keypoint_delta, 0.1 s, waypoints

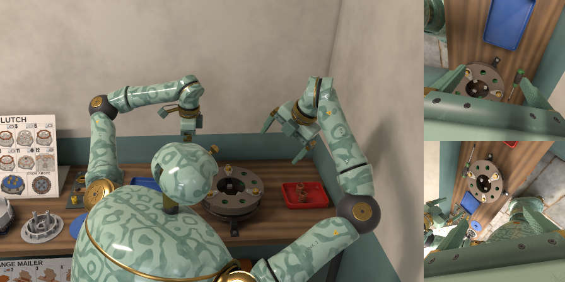R 200 614 923, -32 90 29, 69 43 -59, 110. L -67 754 1118, -3 100 0, -1 0 100, 110. Base. Camera 991, 1 55 84, 100 -2 0

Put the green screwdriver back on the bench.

R499500500502501500502499500 L433478471498500498498499498 B500500500
